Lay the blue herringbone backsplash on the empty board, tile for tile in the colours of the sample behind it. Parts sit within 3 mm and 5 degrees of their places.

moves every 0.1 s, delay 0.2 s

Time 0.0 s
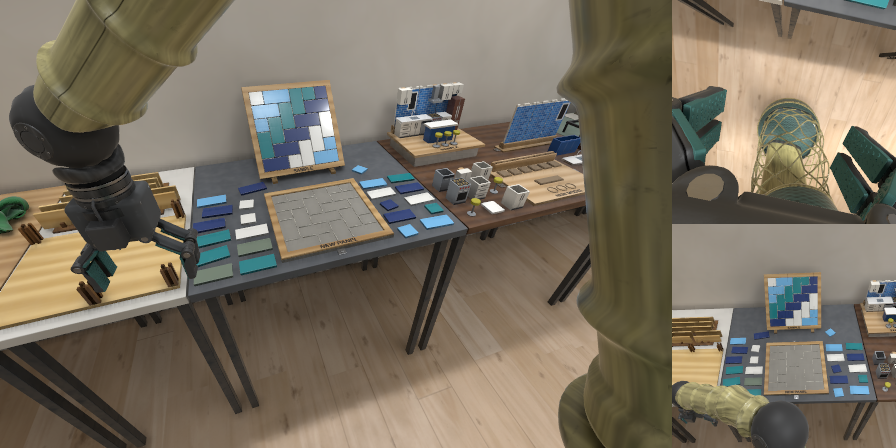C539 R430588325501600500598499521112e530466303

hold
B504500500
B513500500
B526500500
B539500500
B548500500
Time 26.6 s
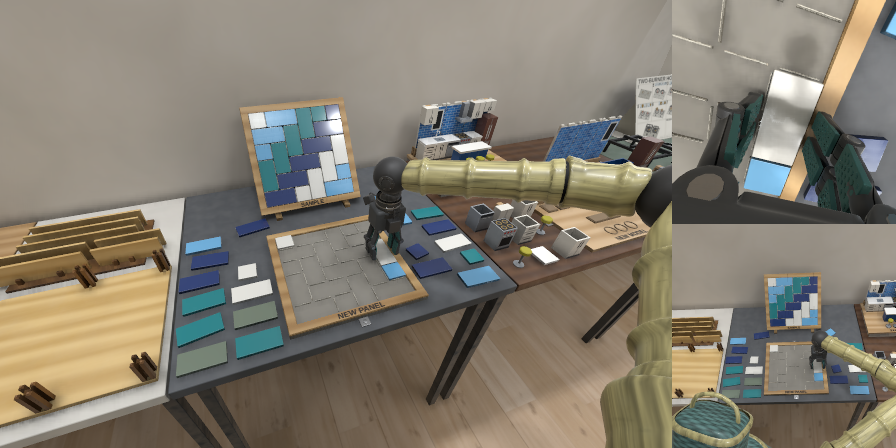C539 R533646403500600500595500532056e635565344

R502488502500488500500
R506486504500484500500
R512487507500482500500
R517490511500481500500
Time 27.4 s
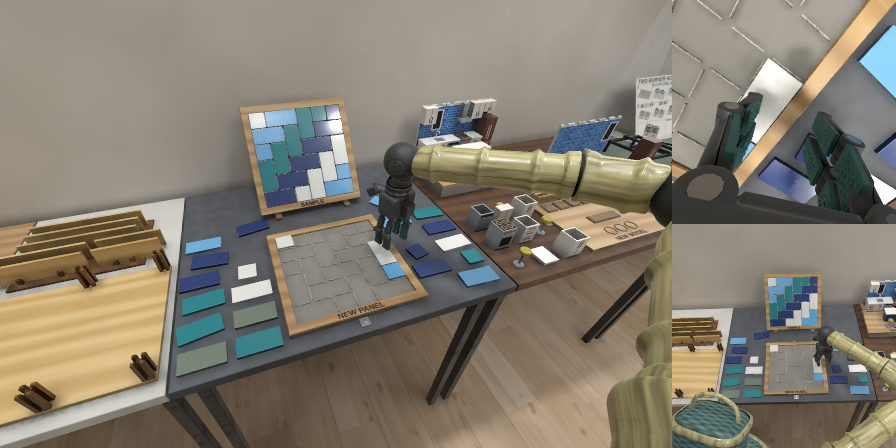C539 R541639408501600500573500568056e640565340

R526499517500482500500
R525500516501482499500
R526500516501481499500
R526499516500481500500e506505495
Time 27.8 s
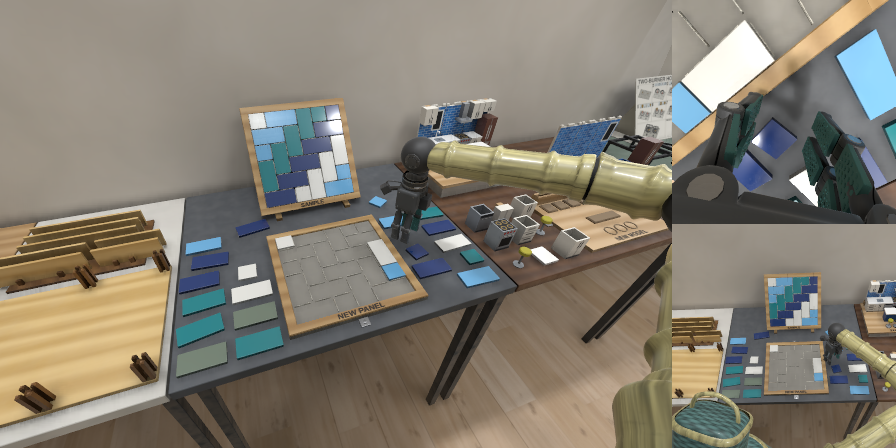C539 R553639416500600499552500585056e643566337

R525499517500481500500
R525500516501482500500
R525501516501482500500
R525502515500481499500
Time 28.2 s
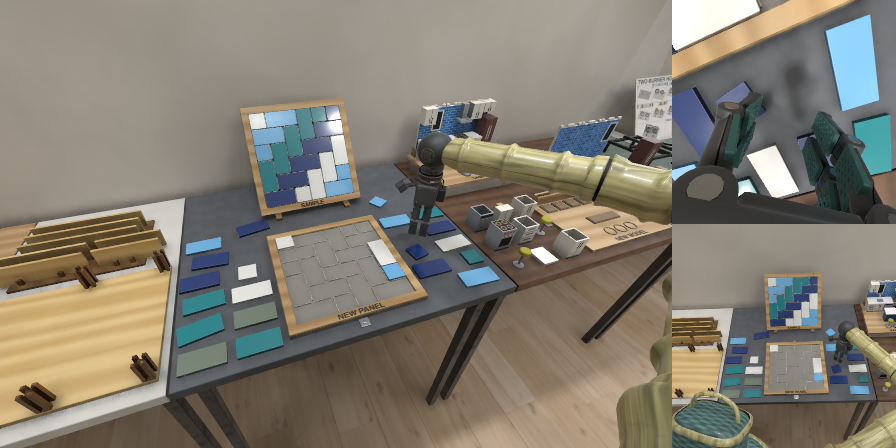C539 R564640423500600500525500597056e646567335

R524505515500481499500e502505498
R524507516500481500500e503507497
R521508513501482500500e501506500
R517507511501482499500e501502499
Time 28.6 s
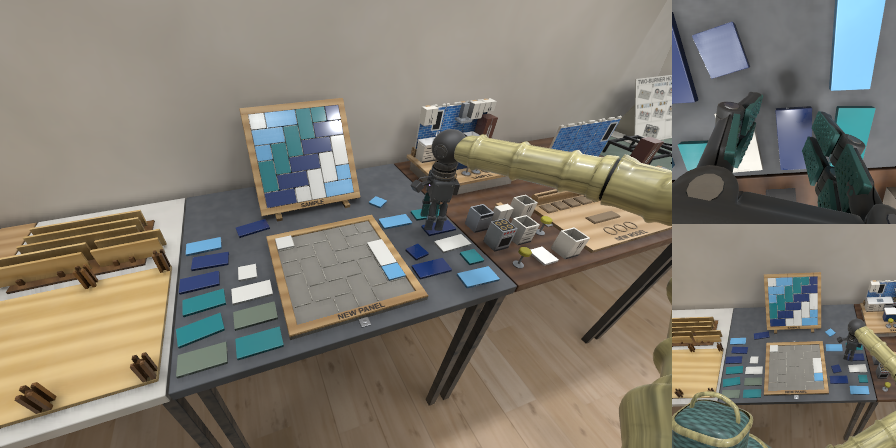C539 R575640430500600500497500600056e647568334

R511506507500484499500e500503500
R506503505500488500500
R503501502501493500500
R501500500
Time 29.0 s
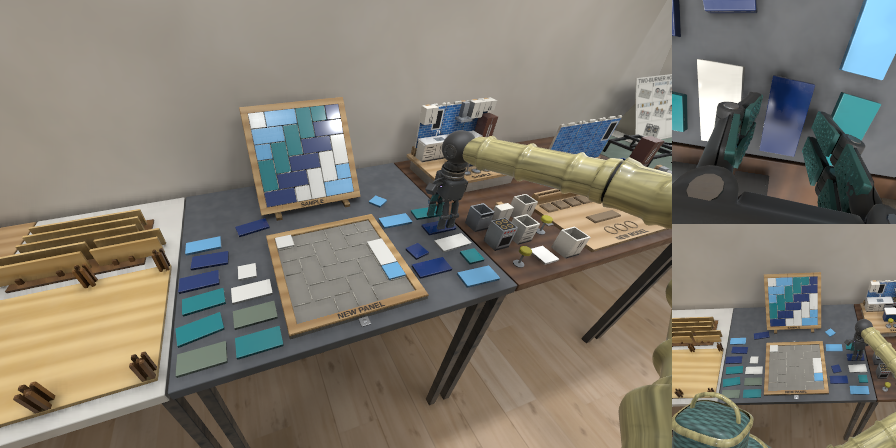C539 R582644435500600500472501596056e647569334

hold
hold
R499508500
R499516500500501500500
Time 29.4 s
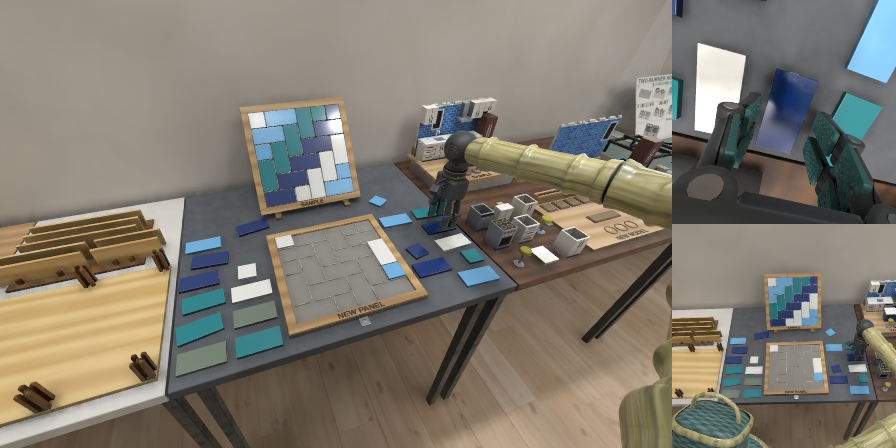C539 R582644435500600500469500595056e647569334

R499515499
R499509500
R499503500500500500500
R499501499
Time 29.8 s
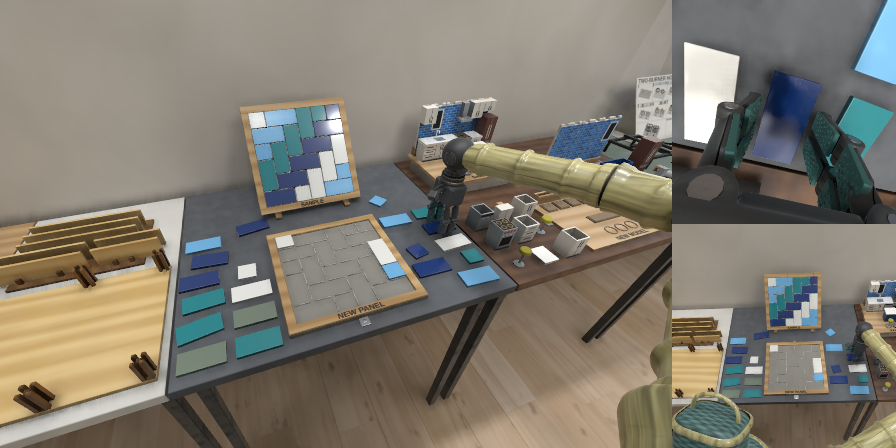C539 R582649435500600500469500595056e646571334

hold
R500499499500500500485
hold
R499499500
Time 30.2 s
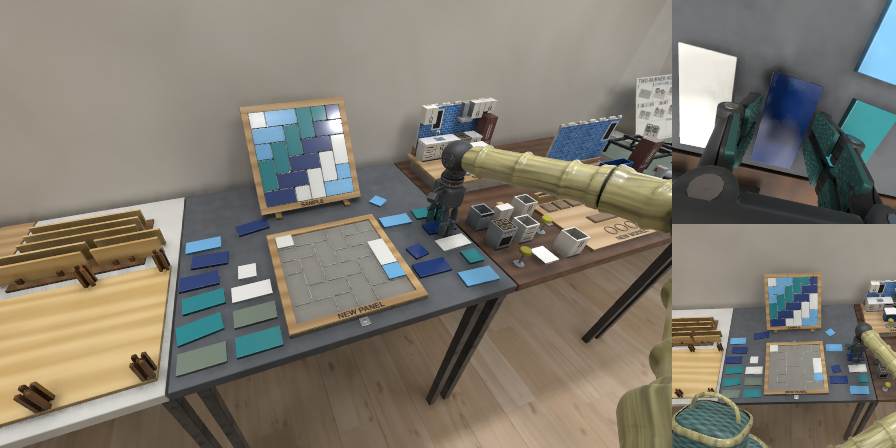C539 R582650435500600500469500595056e646571335

hold
hold
hold
R500493500500500500490
R499487499
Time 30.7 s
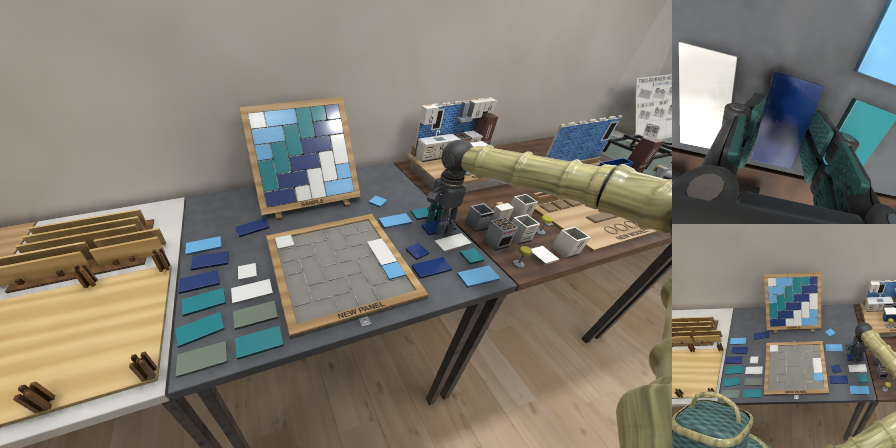C539 R582650435500600500469500595048e646571335

R494482497e501498499
R487480494
R477481490
R469484486
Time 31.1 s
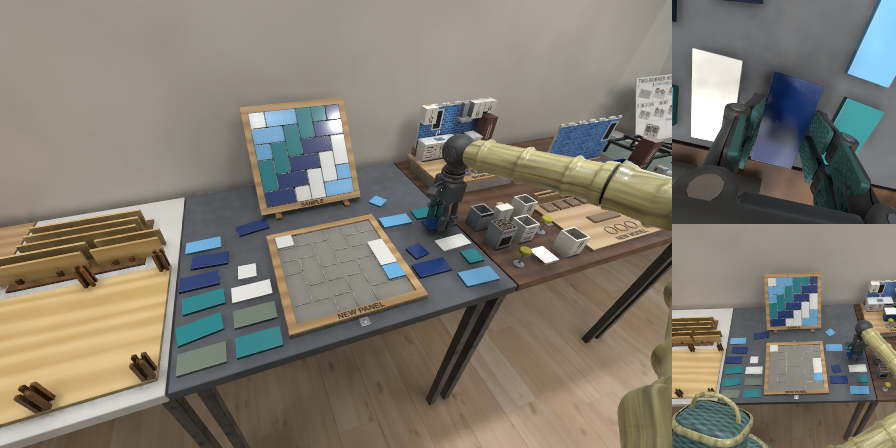C539 R580644434500600500469500595047e646570334

R460491482
R455496480500499500500e490497509
R453499479e488500511
R453499478e487500512
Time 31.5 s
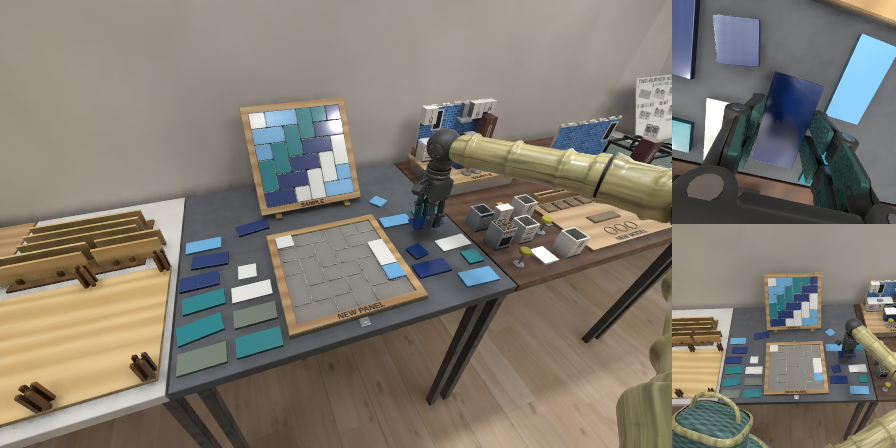C539 R564639427501600501469500595047e644566337

R453499478e486499513
R453500479e484498514
R453500479e481496515
R453500479e479497516
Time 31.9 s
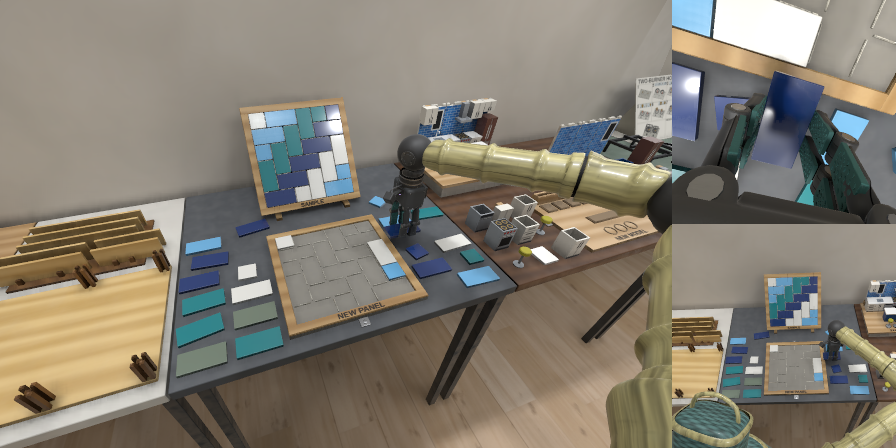C539 R544640417501600501468500595047e637567343

R453500479e477498517
R455502480e476498517
R460505481e478501515
R466505484
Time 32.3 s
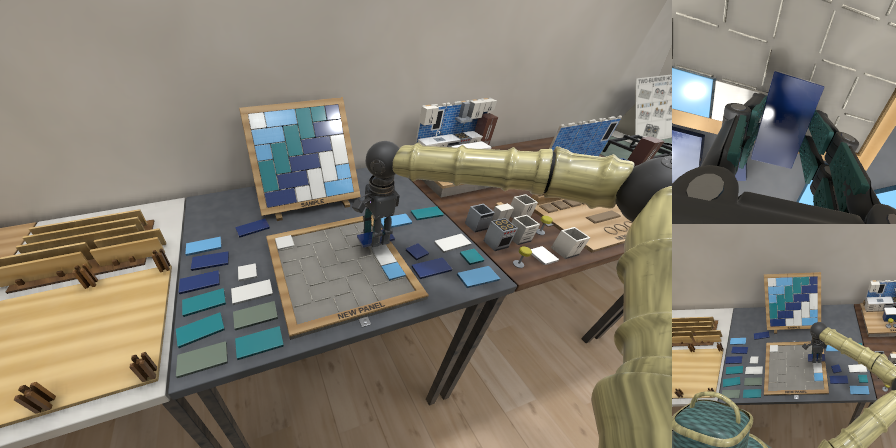C539 R524641408501600500468500595047e628565349

R476505489499499501500
R484504493
R492502496500500500500
hold
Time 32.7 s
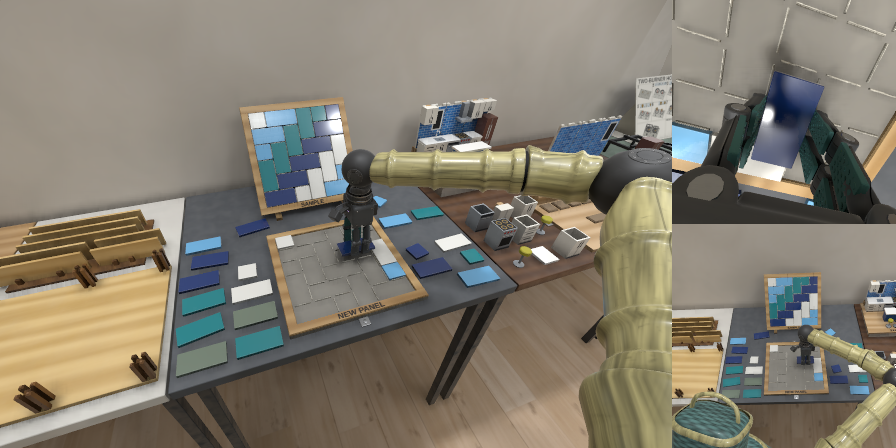C539 R513643403500600500468500595047e621565354

R500499500
hold
hold
hold
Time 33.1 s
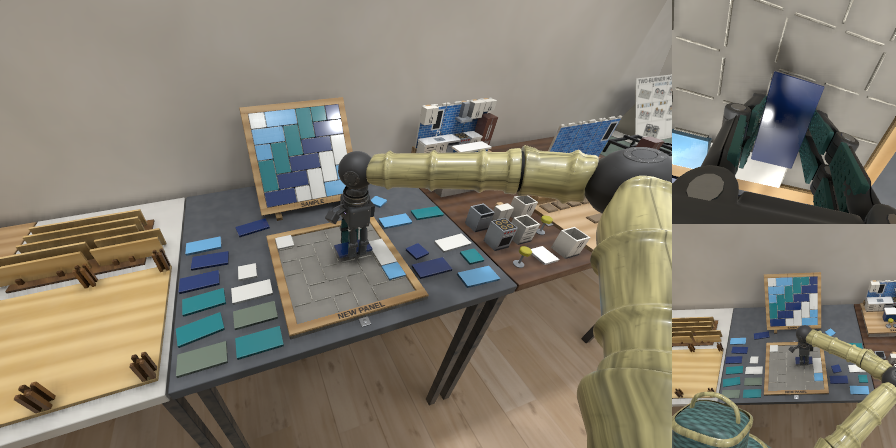C539 R512643403500600500468500595047e621565354

R500504499
R500508499
R500510500
R500508500500500500510e499506501
R500504500500500500508e501506500
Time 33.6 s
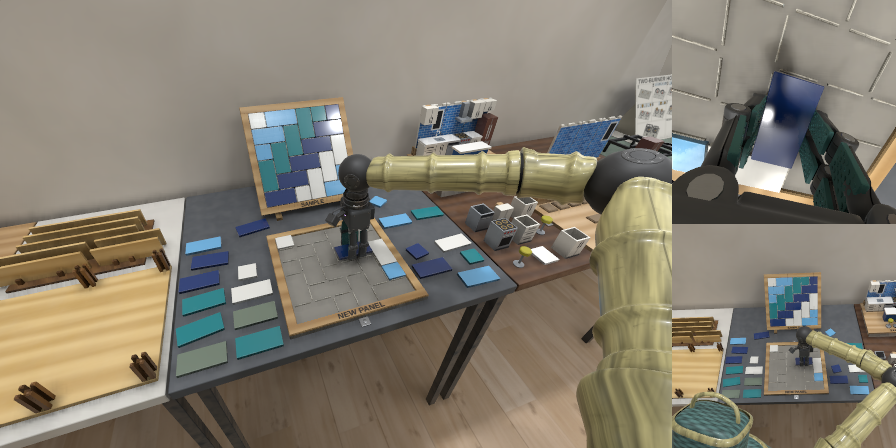C539 R512646403500600500468500595047e621566354

R500501500
hold
hold
hold
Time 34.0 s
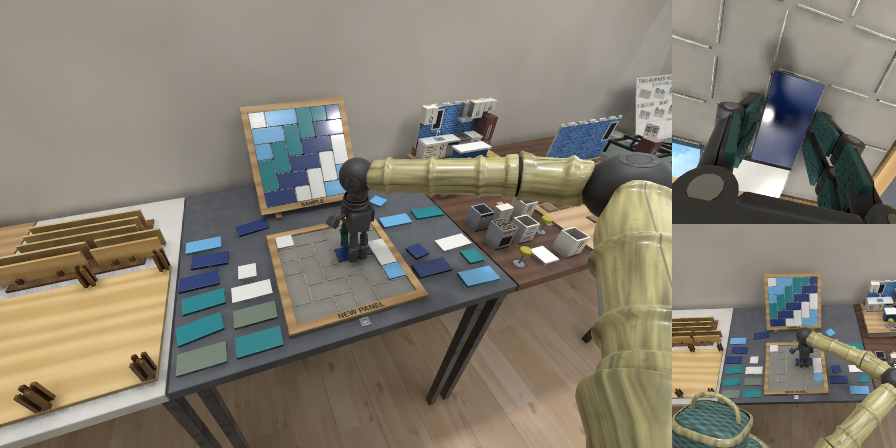C539 R512647403500600500468500595056e621567354

R499495499
R498490499500499500500
R494487497
R487486494
R477487490e487494507
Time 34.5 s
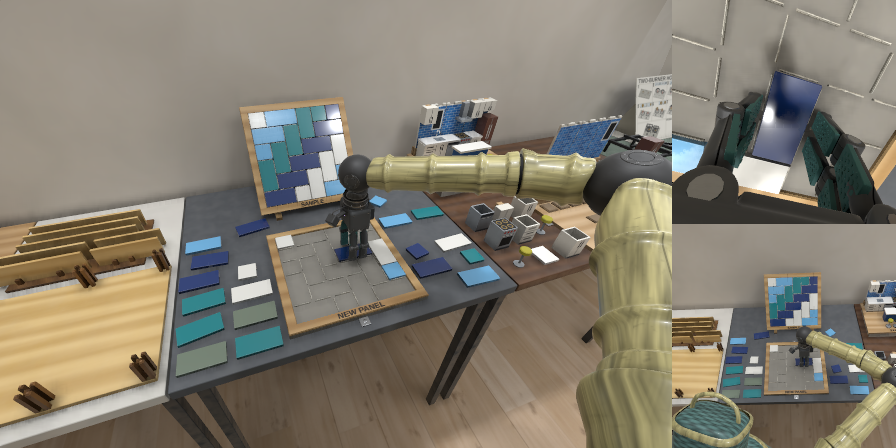C539 R511644402500600500467500594056e620565354

R468489486500499500500e479496511
R459494482e472495514
R454498480e466496516
R451499479500499500500e464497516
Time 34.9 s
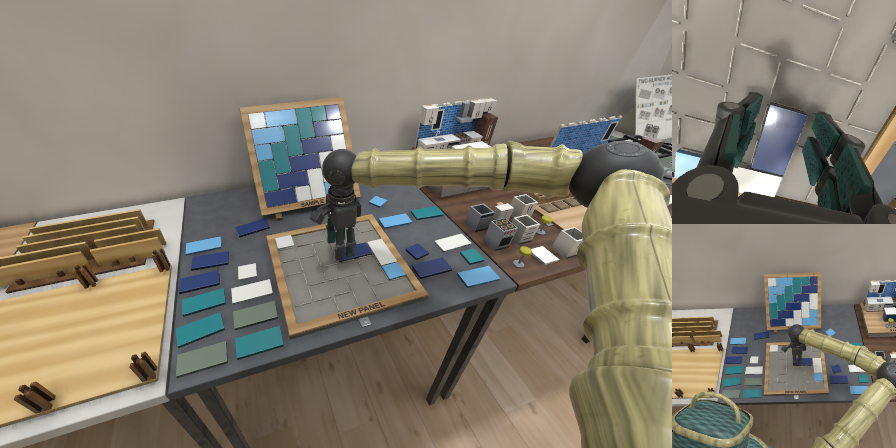C539 R498639397500600500466500594056e612563359

R451499479e461500516
R451500478e459500515
R452500479e459498513
R453500479500499500500e459498511
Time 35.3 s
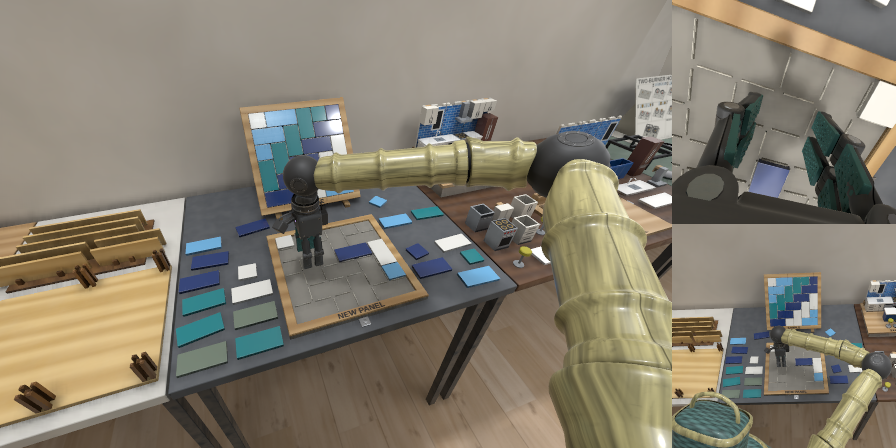C539 R477640387501600500465500594056e594562365

R451499479e456500511
R451500479e457499509
R452500479500499501500e456499507
R452500478e455500505
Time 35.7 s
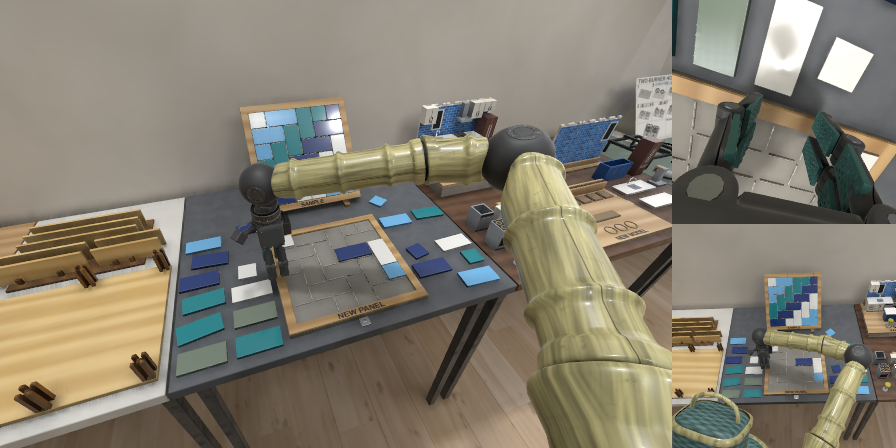C539 R457640378501600500465500594056e575562370

R452500479e454502504
R452503479500499500500e453502502
R453506480e455505501
R459507482e459505499
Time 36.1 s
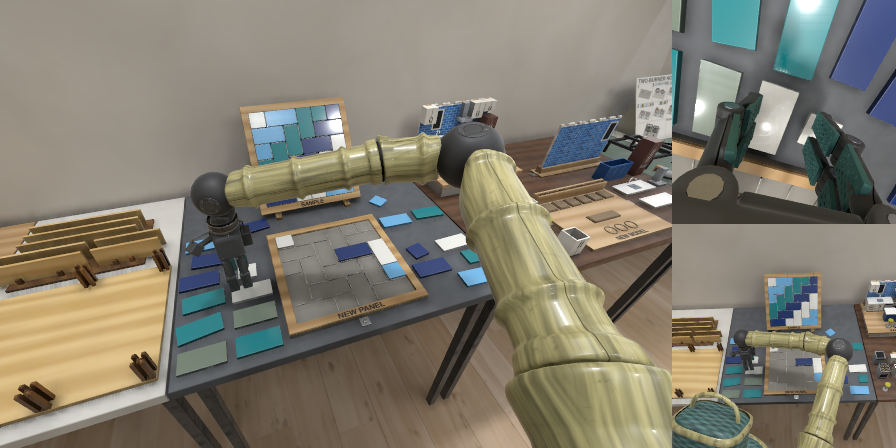C539 R436640369501600500463500593056e555561372

R466507485500499501500e466504498
R477508489e478507499
R485506493
R493504497
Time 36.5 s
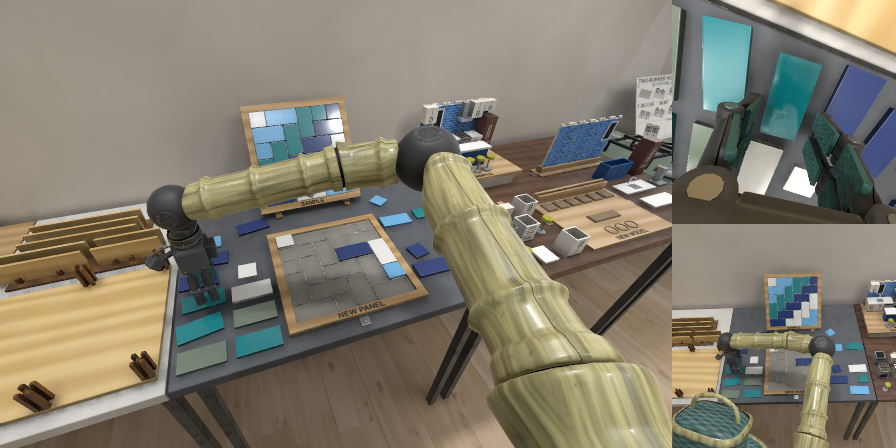C539 R421643362501600500462501593056e540564371

hold
hold
hold
hold
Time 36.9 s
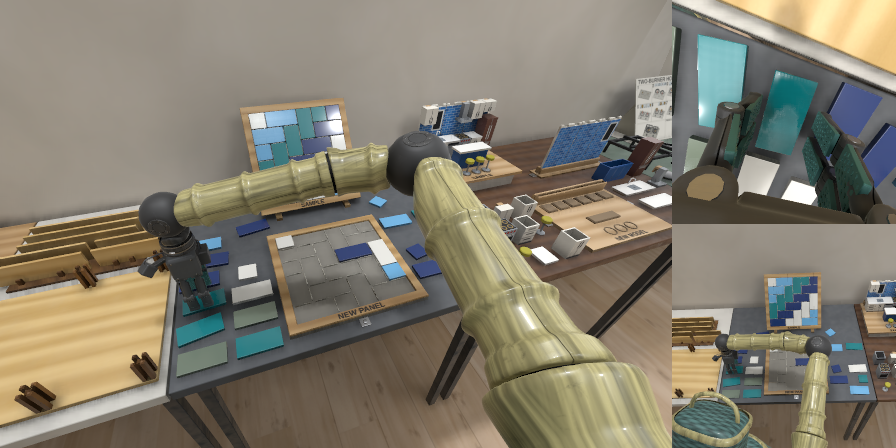C539 R419645361500600500462500593056e538565371

hold
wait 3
R500508500
R500516500
R500516500
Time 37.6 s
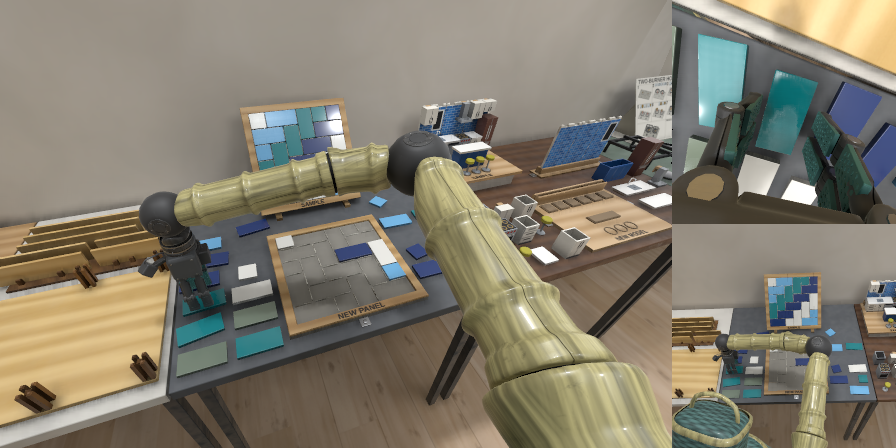C539 R419646361500600500462500593056e538565371

R500510500e501509501
Re499505500
R500502500
hold
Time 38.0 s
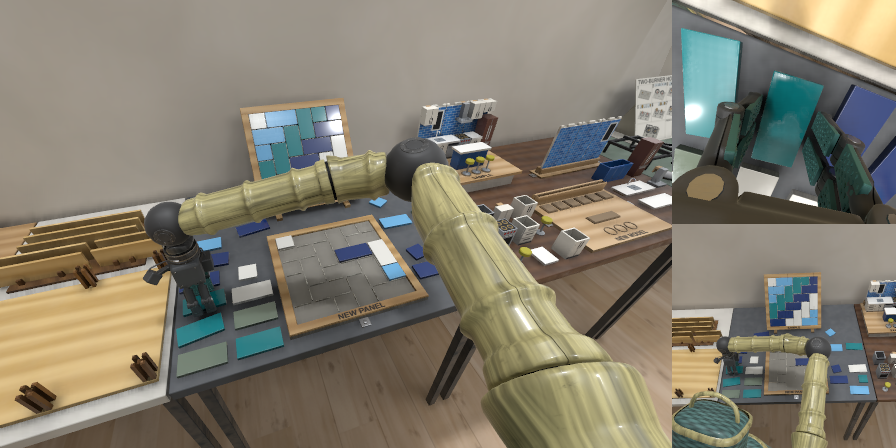C539 R420650361500600500462500593056e537568371

R500499500500500500485
hold
hold
hold
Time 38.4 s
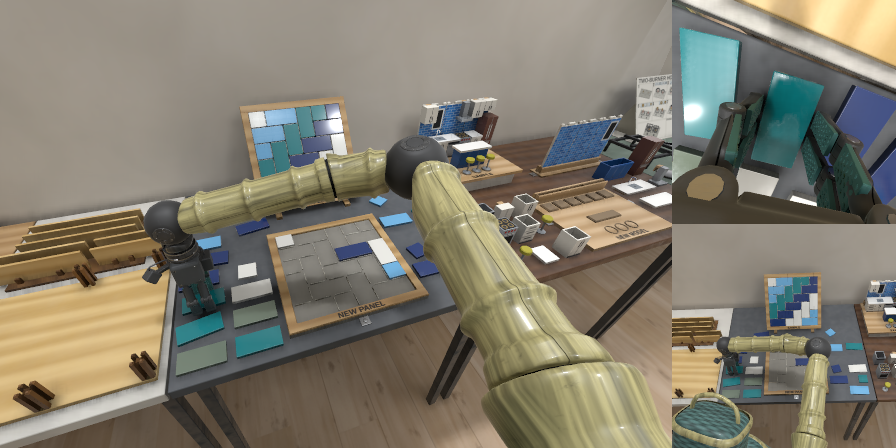C539 R419650361500600500462500593047e537567371

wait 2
R500494500500502500490
R501487500500506500500
R504482503500512500500e505490500
R509480506500516500500e512491501
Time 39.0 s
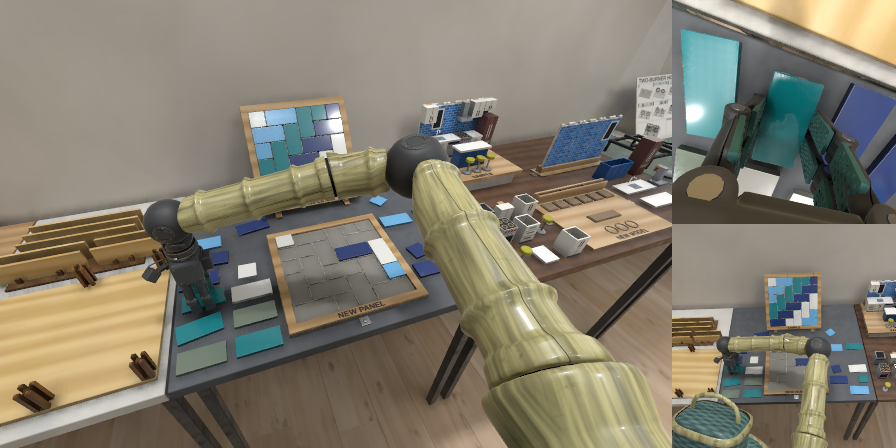C539 R420647361500600500466500594047e538565371

R517481512500517500500e519490501
R525484517500518500500e527491501
R532491521500518500500e532494501
R536496525500518500500e535494500
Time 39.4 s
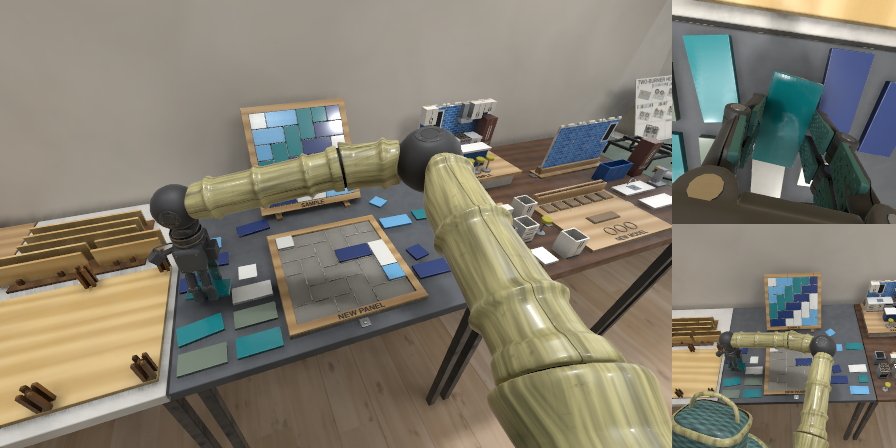C539 R427640366500600500491500600047e546562371

R537500526500518500500e535498500
R537500526500518499500e535499499
R538500526500517499500e533499498
R538500526500517500500e533500497
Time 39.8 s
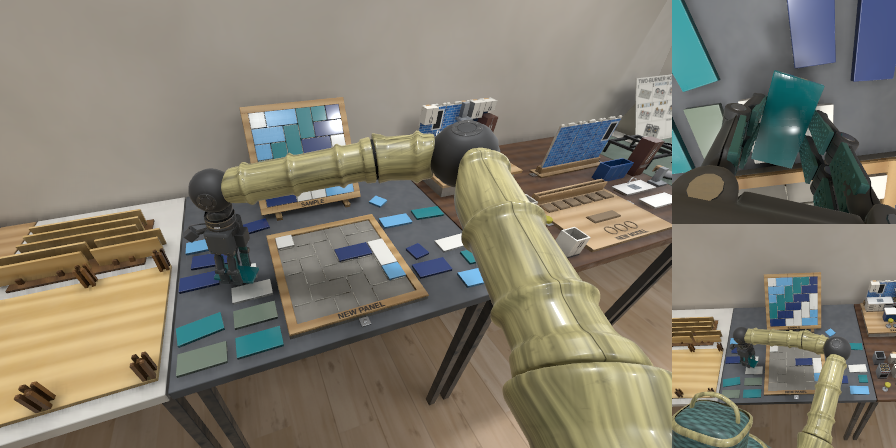C539 R442640377500600500518500598047e561561371

R537499526500518500500e532499496
R537500526500518500500e532498495
R537500525500518500500e532498494
R538499525500518499500e529499494
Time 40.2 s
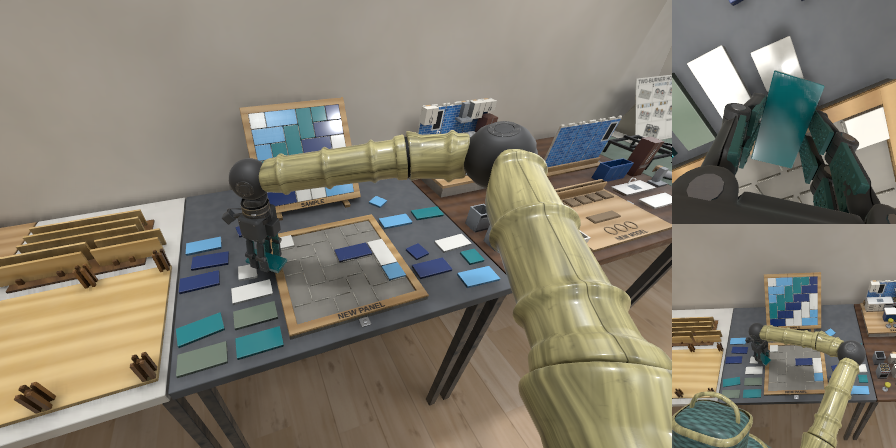C539 R459640389500600500543500590047e576560370

R538499526500518499500e530500493
R537499526500517500500e527500493
R537500526500517500500e525500493
R537500526500518499500e526501492
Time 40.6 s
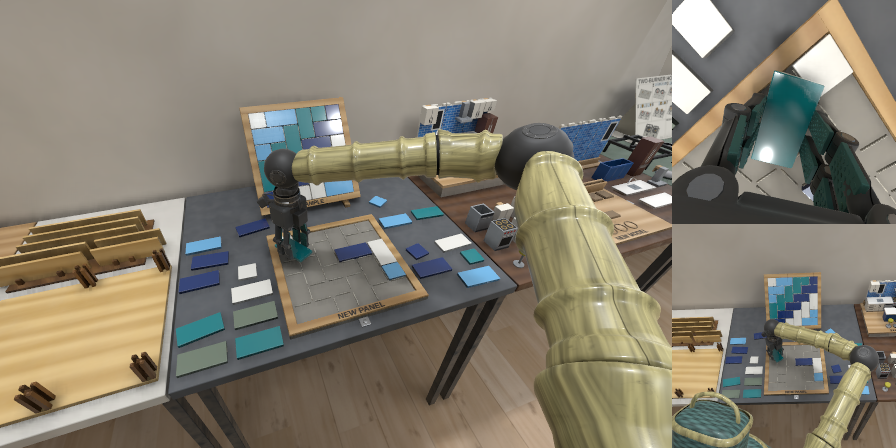C539 R475640400500600500566500575047e589560367

R537501525500518499500e524500492
R536504524501518500500e523501492
R532505522501518500500e520504493
R526506518500517499500
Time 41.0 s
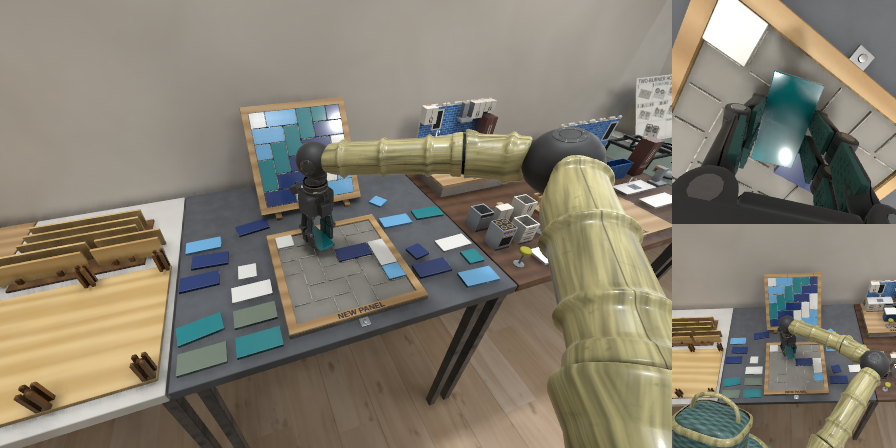C539 R491641412500600500584500554047e600561363

R518505514500515499500
R511503509500512500500
R506501503
R502500500501502500500
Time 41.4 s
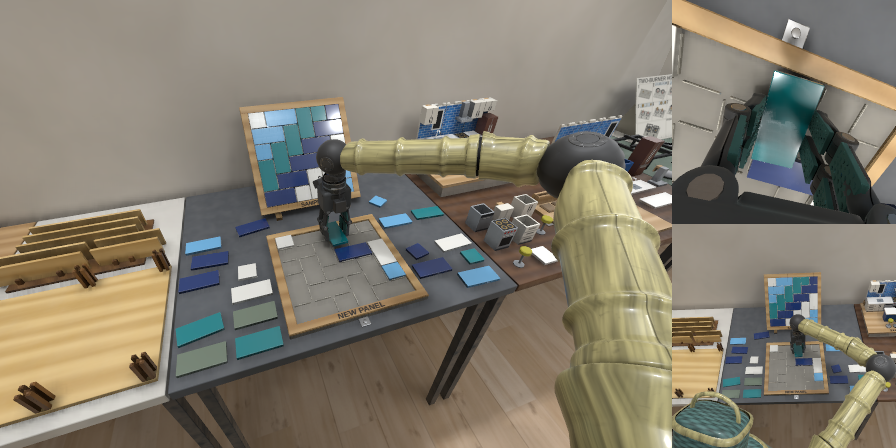C539 R500643418501600499594500534047e604562362

hold
R499499500
hold
hold
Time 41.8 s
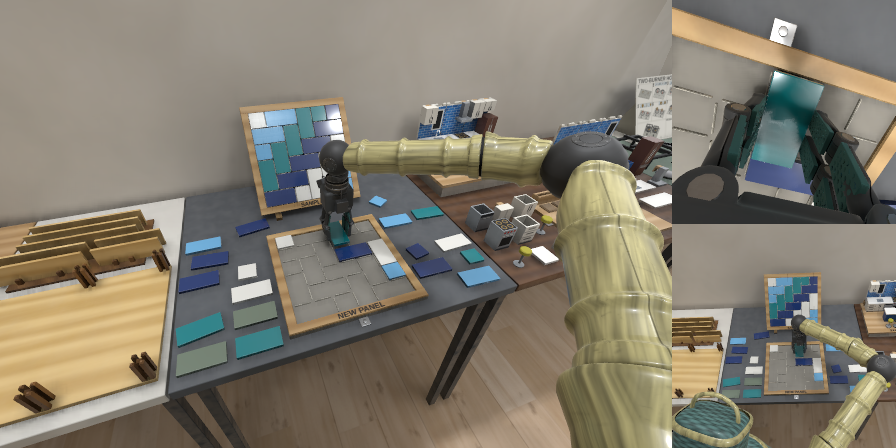C539 R500643419501600500595499532047e604561362

R499504499
R499508499
R500510499
R500508500500500500510
R500504500500500500508e500507501
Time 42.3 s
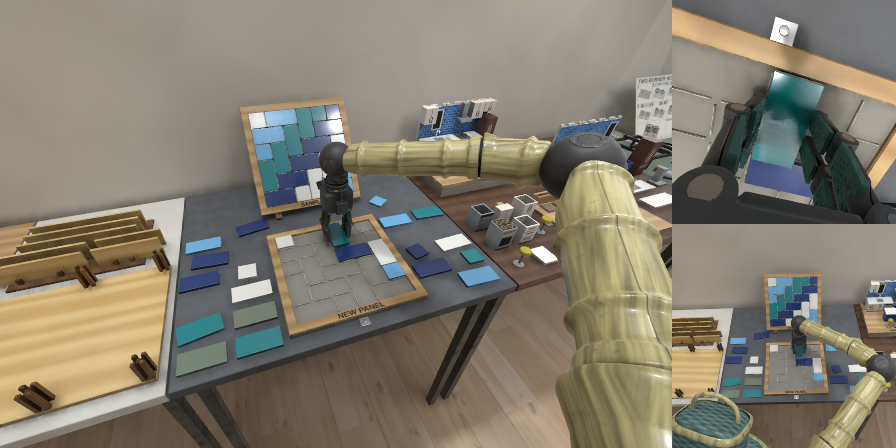C539 R500645418501600500595499533047e604562362

Re501504500
hold
hold
hold
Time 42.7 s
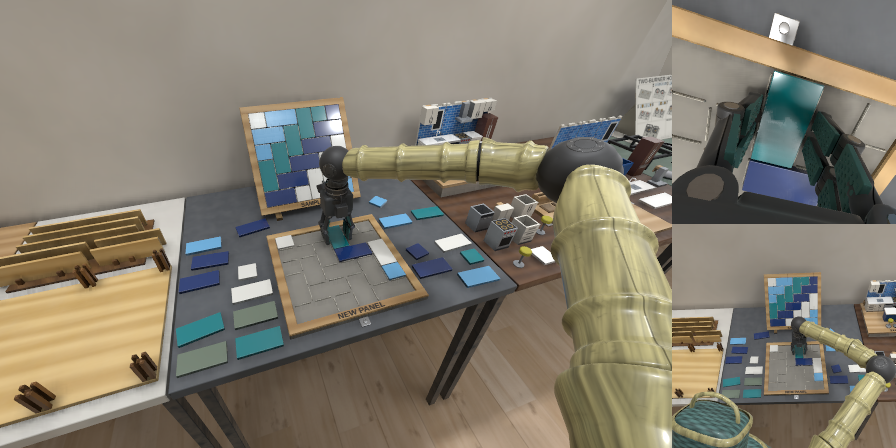C539 R500647419500600500595500532056e604564362

R499496500500497500500
R500491500500494500500
R503487501500489500500
R506486502500484500500e506497497
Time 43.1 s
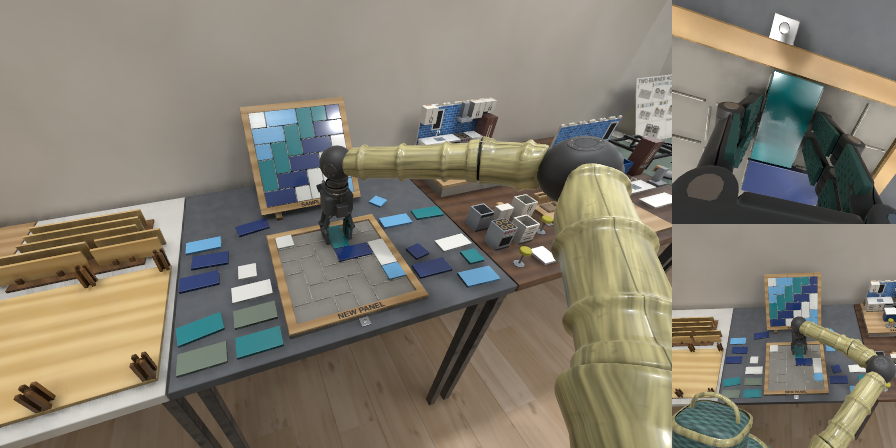C539 R500646419500600500594500535056e604563362

R511487505500482500500e509499496
R516490508500482500500e511499495
R521493510500481500500e511499495
R524497512500481500500e513501494
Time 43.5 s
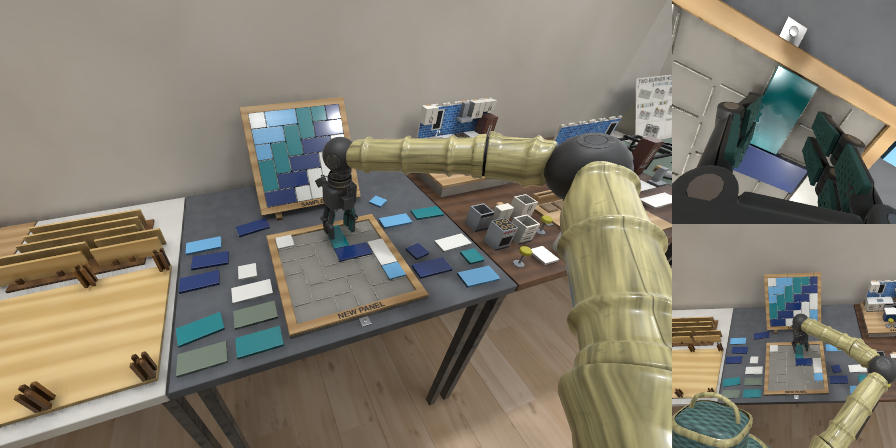C539 R504641420500600500583500556056e608562360

R525500512500482500500e512504495
R524500512500482500500e513504494
R524500512500482500500e511504495
R525499512500482499500e512504494
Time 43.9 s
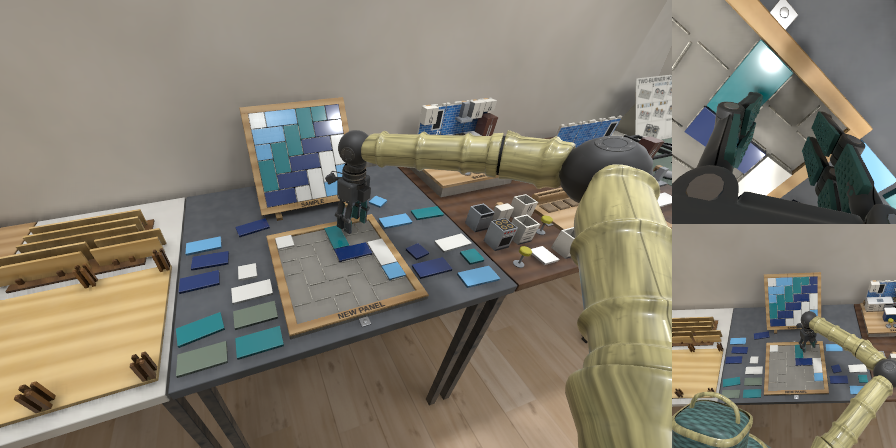C539 R514640425500600500564500577056e613563358

R525500512500482499500
R525500512500482500500
R525500512501481500500
R525500511501481500500
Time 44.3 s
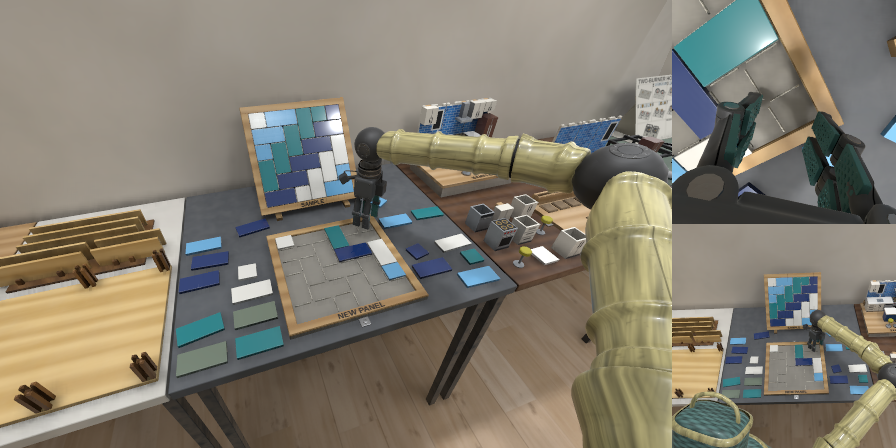C539 R525640431500600499540500592056e618564355

R524501511500482499500e509505495
R524502512500482499500e508507496
R524505512500482500500e508507496
R523506512500482500500
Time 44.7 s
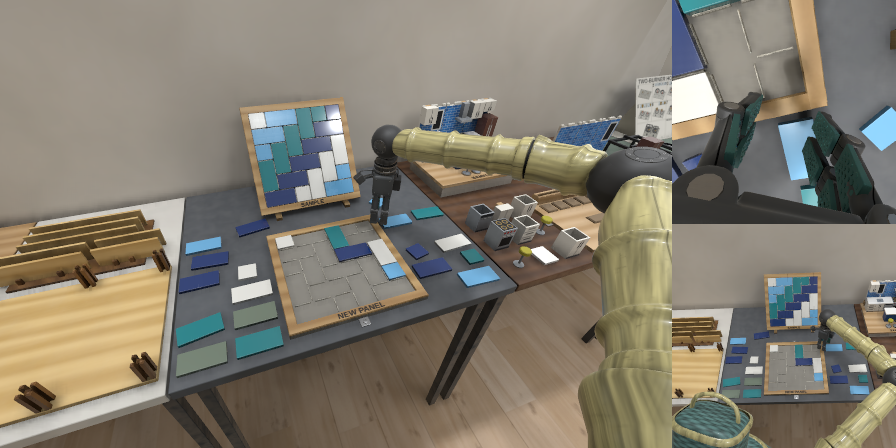C539 R536640436500600500513500599056e622566353

R521507510500481500500
R516506508501482499500
R512505505501485499500
R507503503500488500500
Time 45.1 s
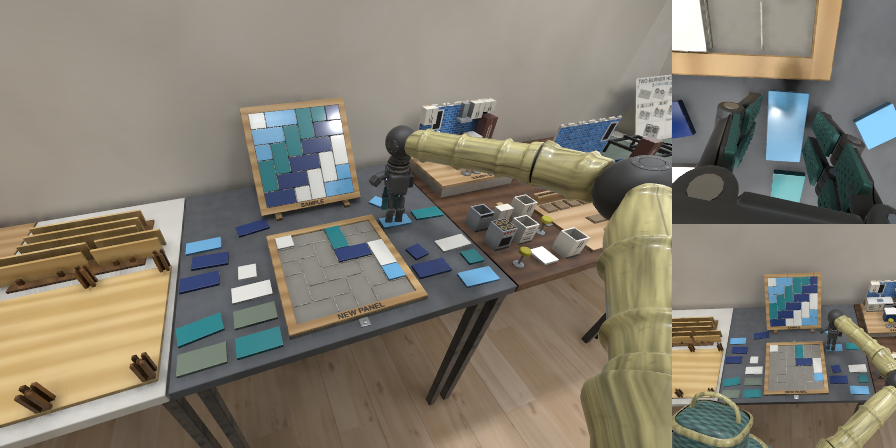C539 R546643441500600499485501599056e625568352

R503502502500493500500
hold
hold
R500499499
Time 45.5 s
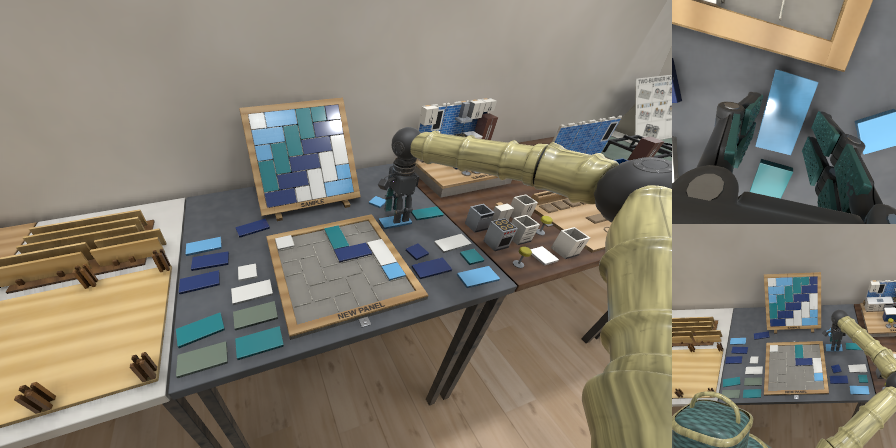C539 R548645443500600500471500596056e625568351

hold
hold
R499507500e500506500
R499514499e500511501
